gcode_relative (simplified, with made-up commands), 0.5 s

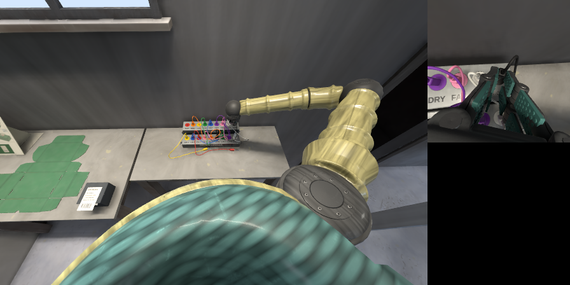R 630 -502 137, 34 -38 -86, -75 -66 -1, 13. Base. Head -30 54. Camera 111 -36 836, 50 -30 -81, -51 -86 0

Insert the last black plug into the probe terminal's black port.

G91 G1 X0.2 Y-0.6 Z-1.1 A1.4 B1.4 C0.0 S0.0
